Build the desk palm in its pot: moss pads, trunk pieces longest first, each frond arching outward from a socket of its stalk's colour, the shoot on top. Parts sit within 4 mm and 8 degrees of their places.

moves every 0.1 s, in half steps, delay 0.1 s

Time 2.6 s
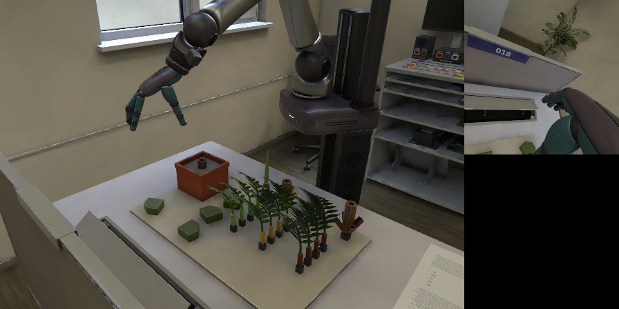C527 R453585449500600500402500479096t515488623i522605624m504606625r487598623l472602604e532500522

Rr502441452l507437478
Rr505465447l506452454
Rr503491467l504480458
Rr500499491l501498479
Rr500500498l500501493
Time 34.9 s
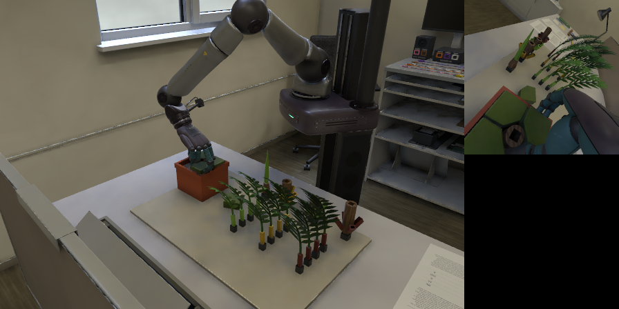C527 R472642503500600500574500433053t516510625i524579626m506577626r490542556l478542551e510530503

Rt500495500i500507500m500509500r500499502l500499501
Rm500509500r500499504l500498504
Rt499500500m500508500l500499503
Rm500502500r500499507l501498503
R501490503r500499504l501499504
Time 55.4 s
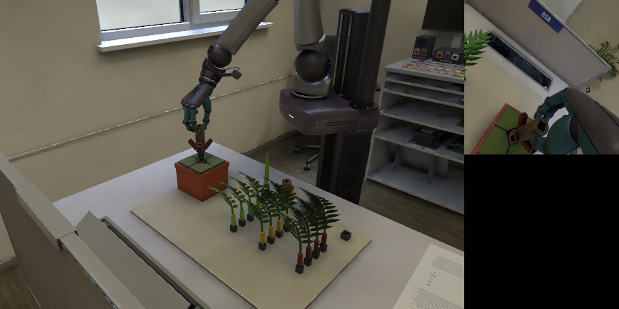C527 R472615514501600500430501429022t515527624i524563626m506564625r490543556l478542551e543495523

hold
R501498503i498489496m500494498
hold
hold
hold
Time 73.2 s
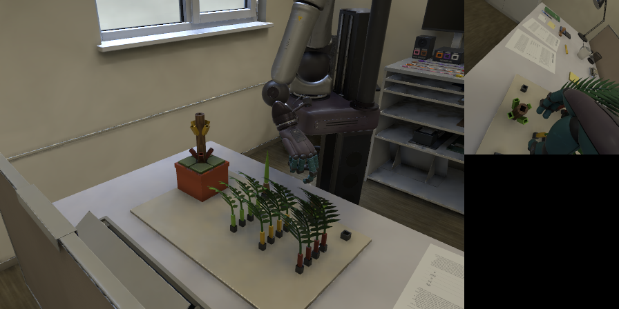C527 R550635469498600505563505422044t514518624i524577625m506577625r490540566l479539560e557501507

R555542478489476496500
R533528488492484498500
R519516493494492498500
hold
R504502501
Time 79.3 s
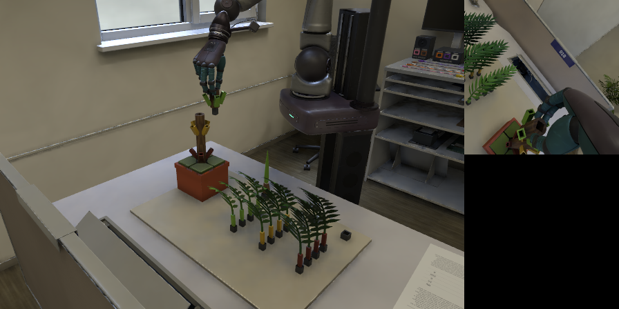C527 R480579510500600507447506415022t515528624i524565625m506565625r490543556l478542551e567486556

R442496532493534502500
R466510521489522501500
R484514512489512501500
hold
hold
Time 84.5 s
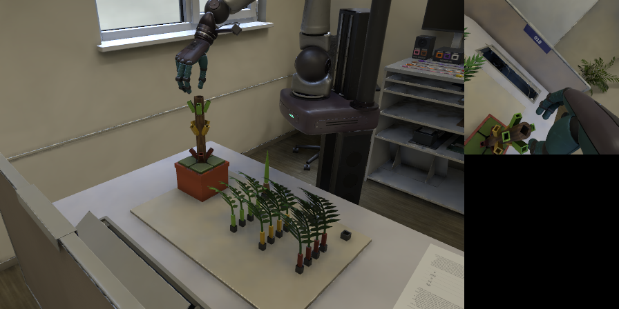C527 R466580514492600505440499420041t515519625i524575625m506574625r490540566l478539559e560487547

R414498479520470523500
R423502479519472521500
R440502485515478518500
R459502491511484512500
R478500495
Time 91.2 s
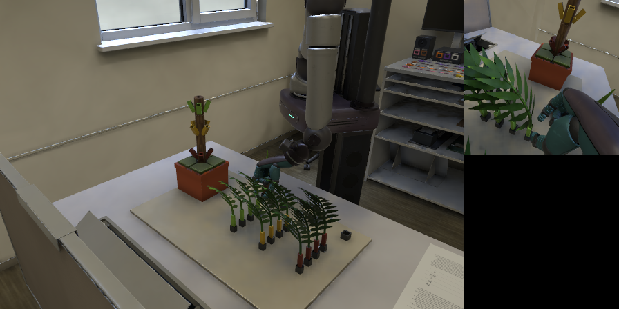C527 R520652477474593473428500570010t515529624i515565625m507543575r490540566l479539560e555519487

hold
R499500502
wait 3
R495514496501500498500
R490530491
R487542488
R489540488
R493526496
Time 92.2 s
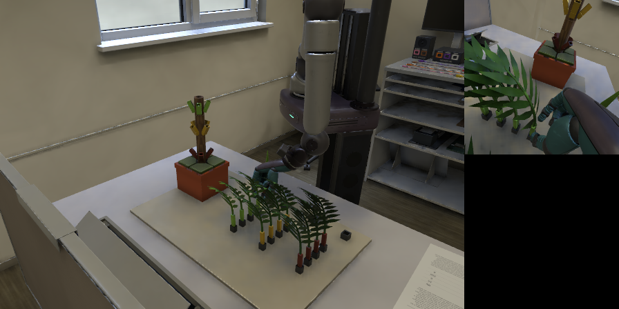C527 R518656476475593474428500570010t515529624i515565625m507543575r490540566l479539560e553522484

R496512499
hold
Rt500506500i500496500
hold
Rt500506500i501496500
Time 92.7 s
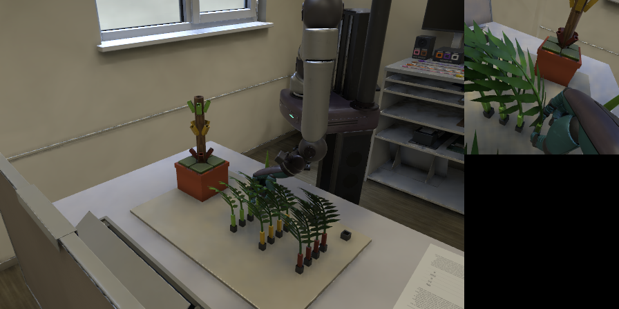C527 R517660475475593473428500570009t515530624i515564625m507543575r490540566l479539560e553526482

Rt500505500i501496500
Rt500505500i501496500
Rt500500499i500496500
Rt500504499i500497499m500500499
Rt501509497i501492497m500500497r500500497l500500498
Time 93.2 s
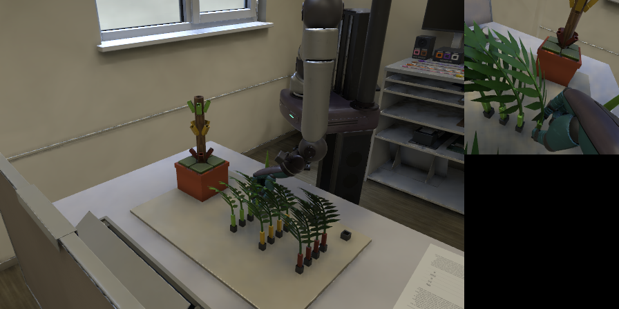C527 R517660475475593473428500570001t515535625i516560626m507543575r490540566l479539560e553526482

Rt502514496i502490496
Rt501513496m500500497r500500497l501500497
Ri502489496m500500497r500500497
Rm500500497r500500497l501501497
Rm500500497r500500497
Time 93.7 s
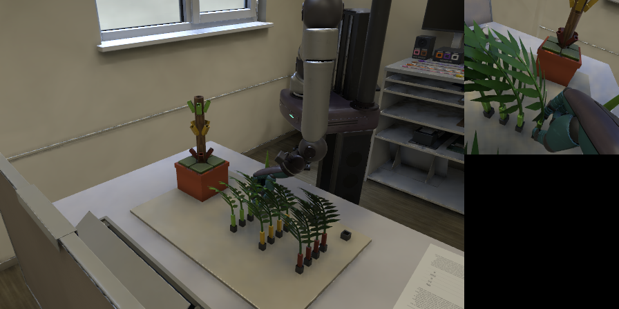C527 R517660475475593473428500570000t515537624i516559625m507544570r490540562l479539556e553526482

hold
Rm500500497r500500497l500500498
R499490502
R499476502m500500497r500501497l500500498
R499460502
R499450502m500501497l500501499
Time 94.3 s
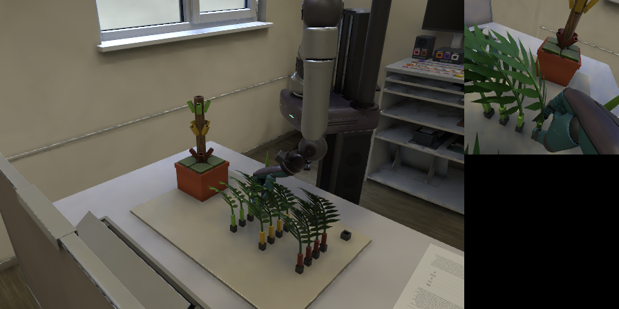C527 R517658475475593473428500570000t515537624i516559625m507544565r491541557l479540552e552523484

R497444503500506500500r499501499l500501499
R495438503499516497500
R490432505499532497500
R484424510499552496500t502513496r500502499l500501499
R479418519501568492500e467456559
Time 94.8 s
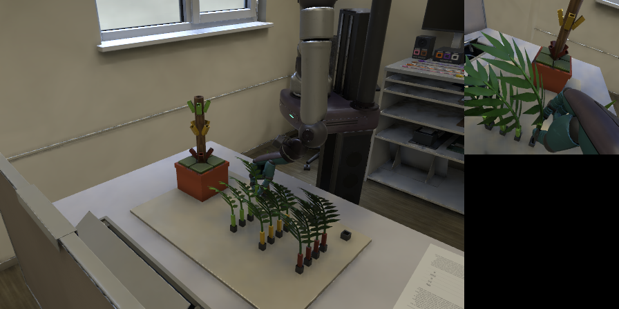C527 R516645475473593476437501577000t515537624i516559625m507545563r490542556l478541551e549513494

R475414526499578489500e464458560
R471412537500582487500e465460564
R467408550500582485500e464460568
R463406562501582484500e468462574
R460406571501578484500
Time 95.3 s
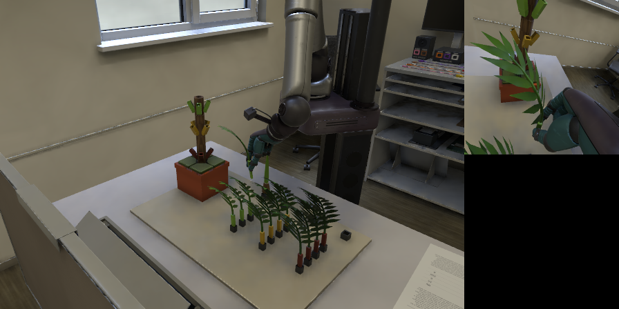C527 R510627483471595493489504599000t515537624i516559625m507545563r490543556l478542551e541503509

R460406578501574484500
R461408582500570485500
R457406587502568488500
R456404593505568491500e479476577
R451402595505570491500e463482591
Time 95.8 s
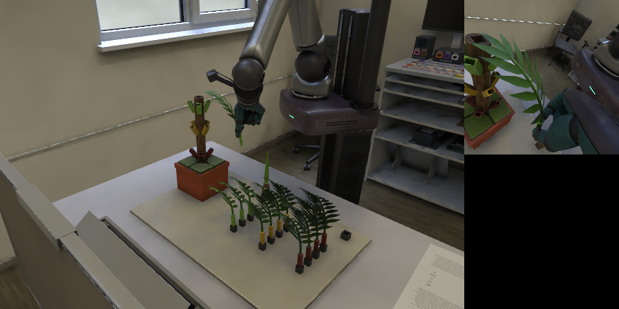C527 R501607500482598506542502591000t515537624i516559625m507545563r490543556l478542551e538496525

R446402596504570493500e447490605
R439406592504570493500e439500611
R431414585502570494500t503512496e432512615
R424424574496570494500e422526618
R412436564490572493500e411544627
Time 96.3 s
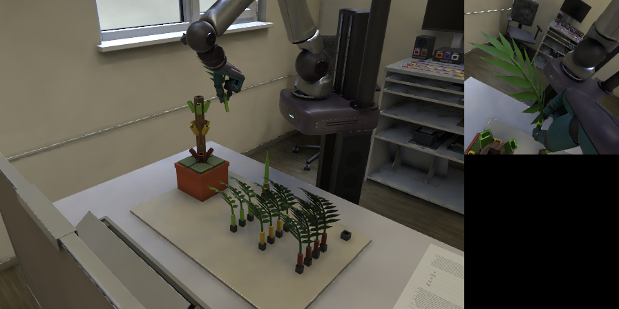C527 R490589517492599515578497563000t515537624i516559625m507545563r490543556l478542551e529495543

R411450554485570493500e406562630
R418468541485566493500e408576622
R435484527487556494500e423574601
R458498512489544494500e443564574
R478506503493530496500e462546547
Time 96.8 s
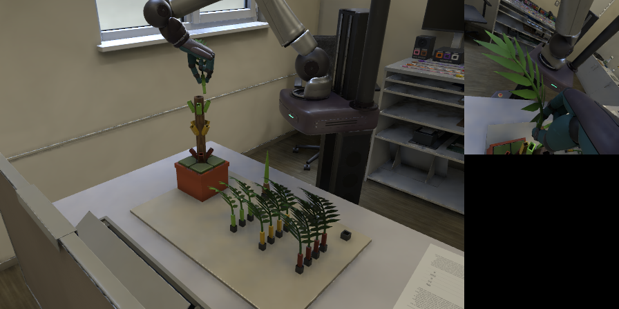C527 R472579528504600507599495516000t516537624i516559625m507545563r490543556l478542551e509510571

Re480526523
hold
R501500498
hold
hold
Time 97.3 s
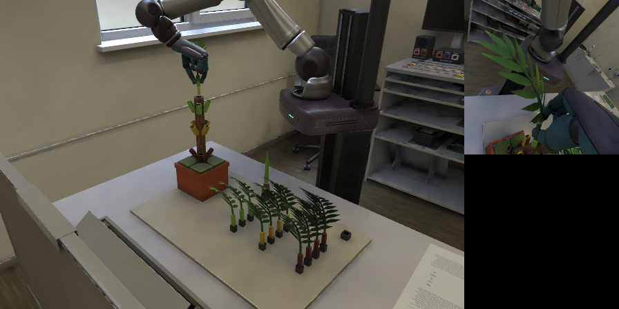C527 R471580527506600504600494506000t516537624i516559625m507545563r490543556l478542551e507513574

hold
hold
R504500501
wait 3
R503500499
R503502497499500502500
R504506495499500504500
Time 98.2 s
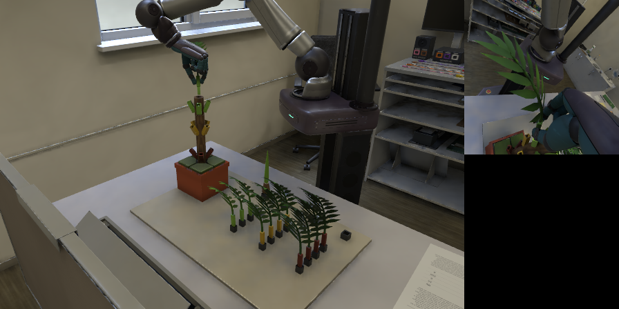C527 R471580527506600504600494506000t516537624i516559625m507545563r490543556l478542551e507513574

R506508496
R504508495499502504500
R504508495
R504510495
R504512495
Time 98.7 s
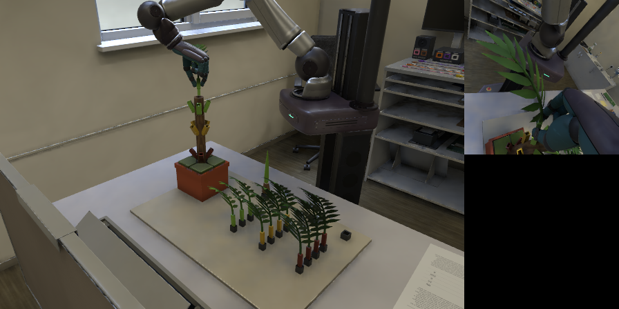C527 R471582526504600503600496505000t516537624i516559625m507545563r490543556l478542551e507513574

R503512497
R501510496
R501510496
R502512494
R504512495
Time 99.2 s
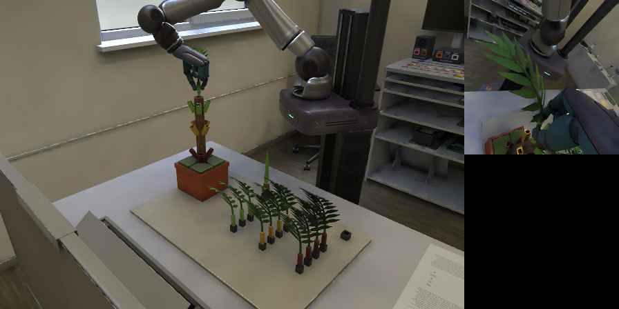C527 R471584525504600503600496505000t516537624i516559625m507545563r490543556l478542551e506513574

R503512497
R503510497
R501510496
R501508496
R503506499
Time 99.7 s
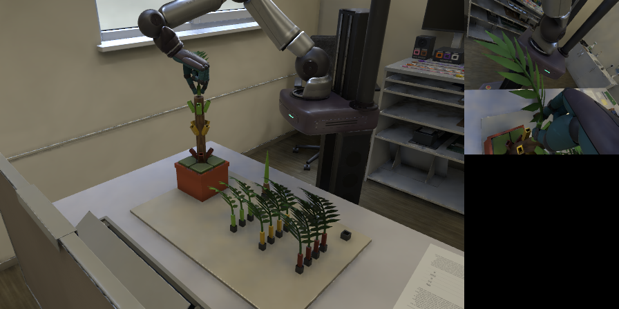C527 R471587523504600503600496505000t516537624i516559625m507545563r490543556l478542551e505514573

hold
hold
hold
Rt501510497i501491497
Rt500504499i500497499
Rt500499500i500501500
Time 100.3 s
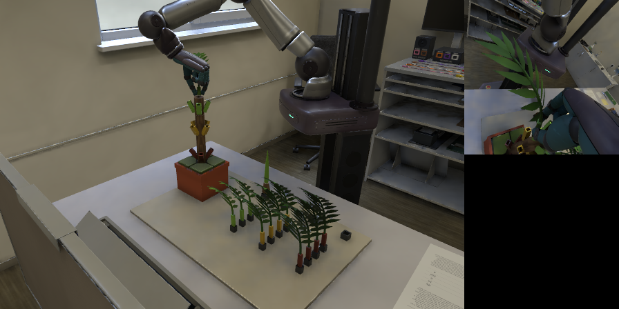C527 R471588523504600503600496505000t516537624i516559625m507545563r490543556l478542551e504515573

Rt500497500i500503500
Rt500495500i500504500
Rt500492500i499506500m500498503r500499502l500499501
Rt500494500i499503500m500499507r500498506l501498505
Rt500497500m500498507r500498504l500498504
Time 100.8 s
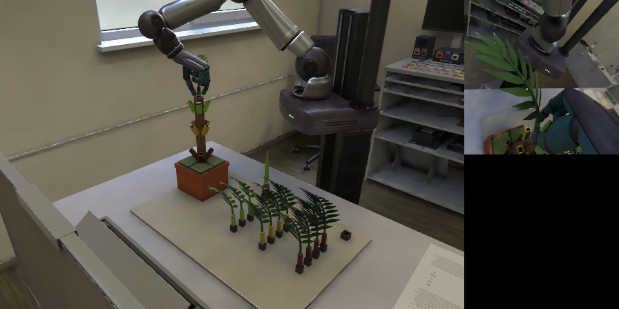C527 R471588523504600503600496505009t515530625i516565625m507543564r490543557l478542551e504515573

R502496501m500500504r500499507l501498506
R502484494m499500502r500499505
R500468485m499500502r500499505l501499504
R500458479r500500502
R498456479501498503500m500500502r500500501e497498489
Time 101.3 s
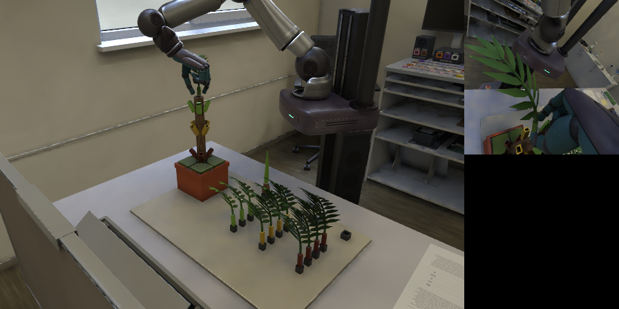C527 R471585522504600503600496505010t515529625i515565625m506542571r490540565l479539559e505514572

R489468482499494510500m500500502
R478480483498486520500
R460494481494478532500m500501502
R445506480493472542500
R428526488492470546500
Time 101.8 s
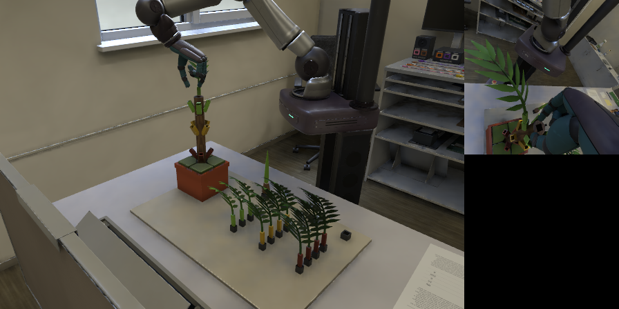C527 R467580518494600502599506512010t515529625i515565625m506542573r490540566l479539559e505513570

R418546495492468546500
R409566502492468544500
R404582505493466542500
R403590509495464542500
R405594509495462542500
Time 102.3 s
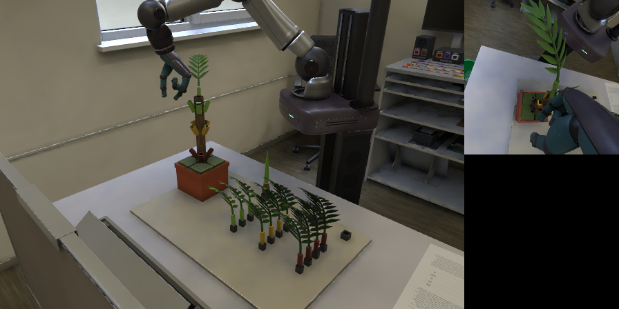C527 R446592516461592490585540534011t515529625i515565625m506543574r490540566l479539559e502516570

R415586511494466538500
R428574508494470532500
R449556509496478524500
R467538506499486516500
R482520505499492510500
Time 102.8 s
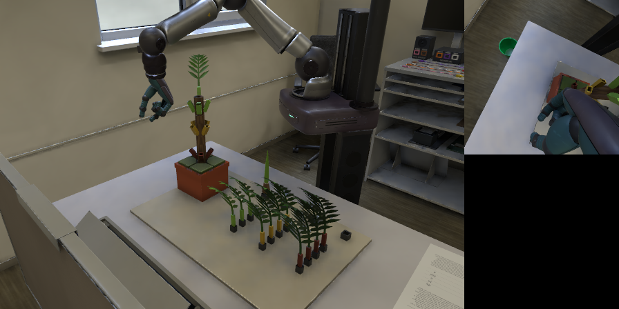C527 R430607516445580477565558549011t515529625i515565625m506543574r490540566l479539559e499520572

R493508502
hold
hold
hold
B501500503
B505500511
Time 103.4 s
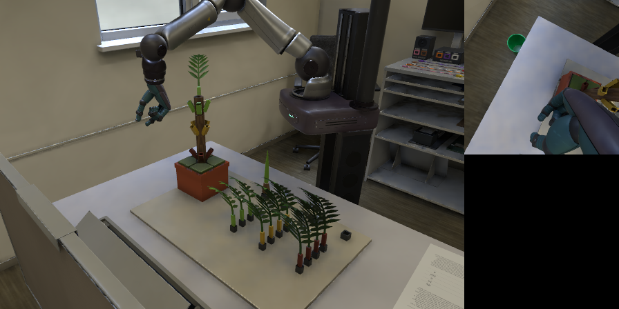C527 R427609517442578475561561551011t515529625i515565625m506543574r490540566l479539559e498521572

B511500525
B517500539
B522500552
B526500562
B529501569
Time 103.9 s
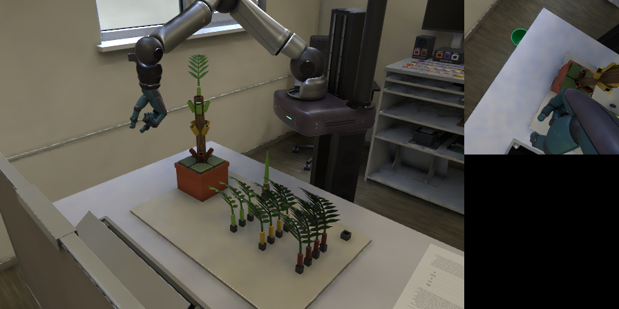C527 R426609495446578468554561558011t515529625i515565625m506543574r490540566l479539559e488522557

B531501574
B532501576
B532501575
B530501571
B527501565
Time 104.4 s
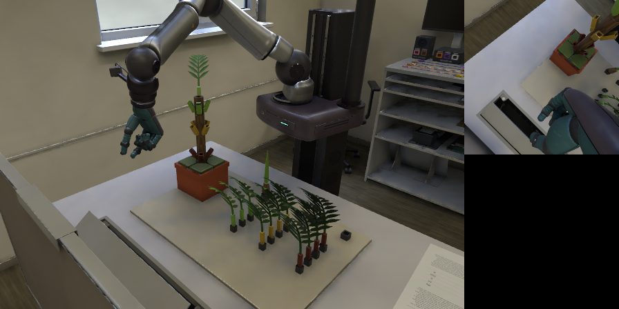C527 R433609451457578455536561570011t515529625i515565625m506543574r490540566l479539559e475521527

B523501557
B519500546
B513500532
B507500518
hold
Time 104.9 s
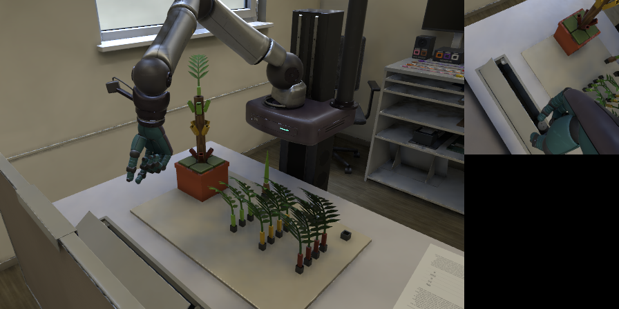C527 R443609424465578448524561576011t515529625i515565625m506543574r490540566l479539559e473521510

hold
hold
hold
hold
hold
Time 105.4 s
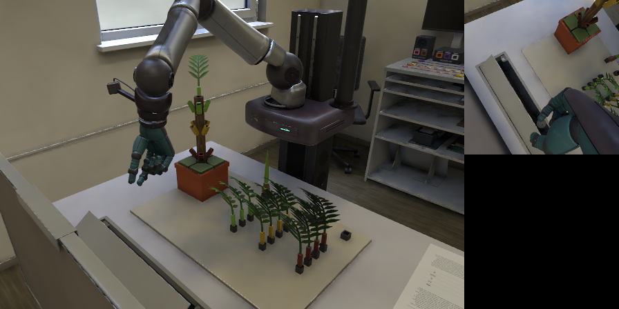C527 R444609424465578448523561576011t515529625i515565625m506543574r490540566l479539559e472521510

hold
R504504501501492504500
R508512501499480508500
R513522500500464513500
R517532499500450519500
R521538498501438523500
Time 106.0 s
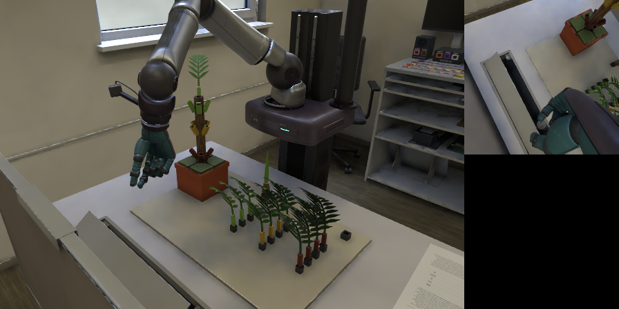C527 R445612423469576443510562578011t515529625i515565625m506543574r490540566l479539559e473521510

R525544500500430527500
R525544500500426527500
R525544500498424527500
R527544502496424526500
R526544504495424523500
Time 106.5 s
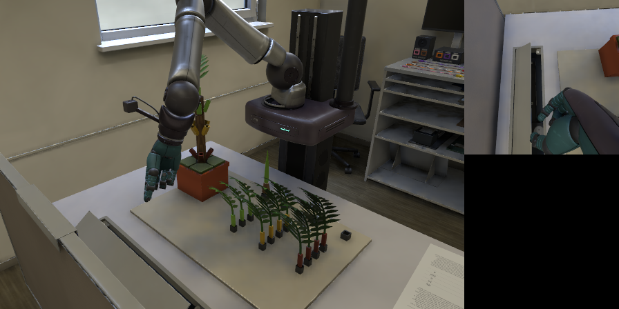C527 R451621422487572431459559569011t515529625i515565625m506543574r490540566l479539559e472520513

R527540507493422523500
R527538509491422520500
R528536511490422518500e477520539
R527536513488422517500
R527534513487422515500
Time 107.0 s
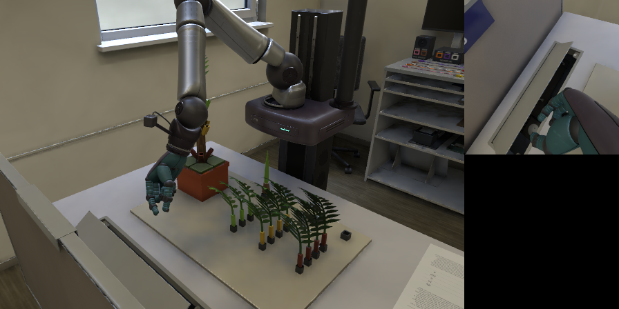C527 R457629423517568429420552530011t515529625i515565625m506543574r490540566l479539559e469523520

R527534515487422515500
R528532517485422514500
R528530517483422513500
R530528518481422513500
R532528519482422511500
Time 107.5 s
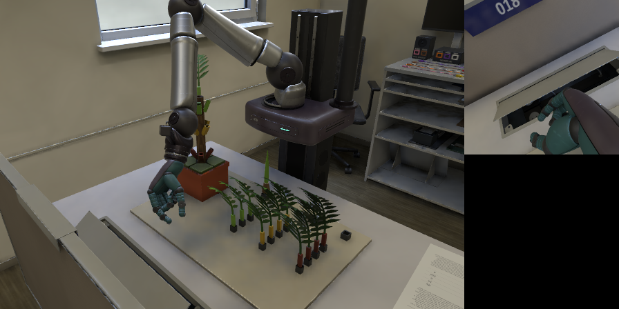C527 R464636427549564441413543476011t515529625i515565625m506543574r490540566l479539559e463530528

R533528521482422511500
R533526521480422510500e485530489
R535524522480422508500e485534482
R535522522479422508500e484536478
R536522524479422506500e483542476
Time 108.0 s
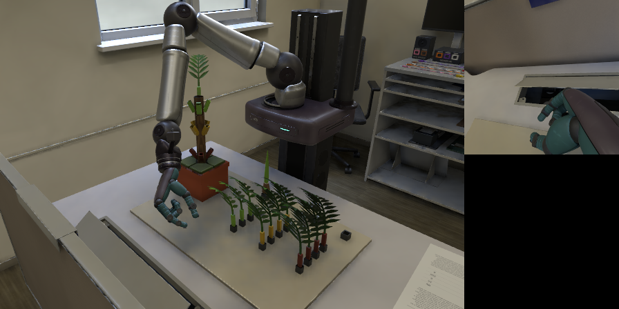C527 R472642432571562467440530426011t515529625i515565625m506543574r490540566l479539559e460537526

R538522527479420506500
R538520527482420505500
R538520527482420505500
R538518525482422503500
R540518527482422503500
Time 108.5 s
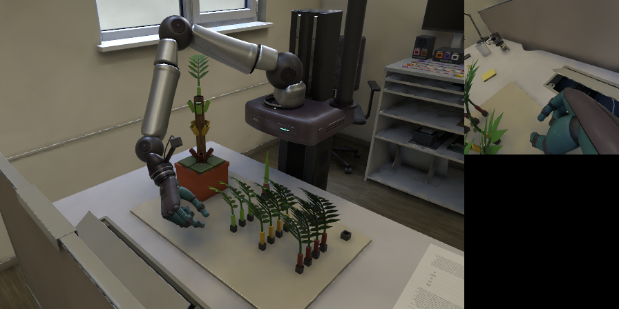C527 R480647438577563503490516402011t515529625i515565625m506543574r490540566l479539559e457547519

R541518528482422503500
R543518530484420503500
R545518531484422505500
R545518531484426505500
R541516530486436504500
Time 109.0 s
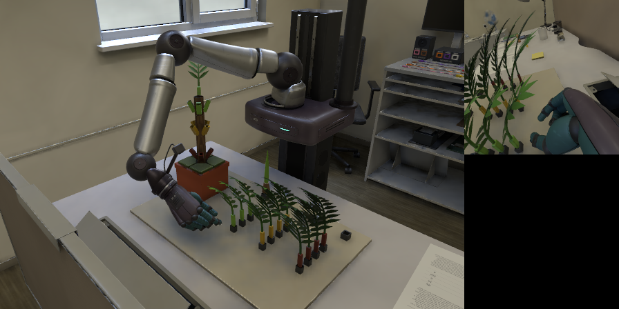C527 R488651445564568536546504411011t515529625i515565625m506543574r490540566l479539559e457554507

R536512526488448505500
R526508519491466503500
R517504512493478502500
hold
hold
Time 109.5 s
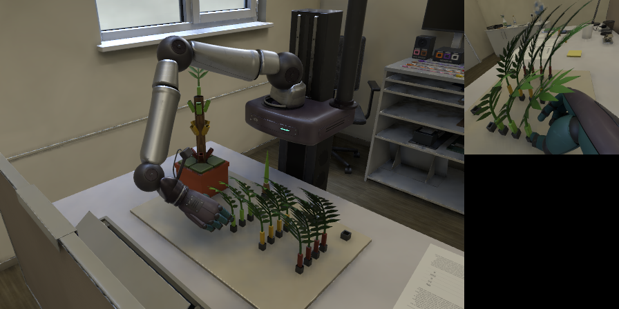C527 R493654450549572548570500428011t515529625i515565625m506543574r490540566l479539559e459555502

hold
R510510509
R519522519501502503500
R524530524
R524528524
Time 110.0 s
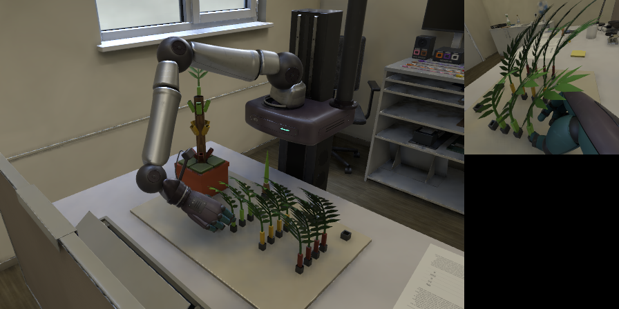C527 R495656451548573549571500430011t515529625i515565625m506543574r490540566l479539559e459555502

R515520518
hold
hold
Rt499506500i500496500
hold
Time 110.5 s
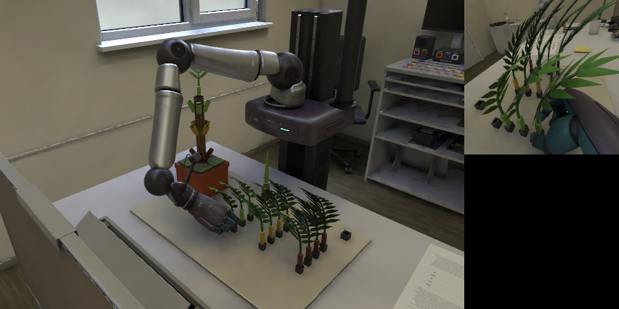C527 R498660454548573549571501429011t515529625i515565625m506543574r490540566l479539559e458557503

Rt500506500i500496500
Rt500505500i500495500
Rt500505500
Rt500503500i501495500
Rt501505498i501496498
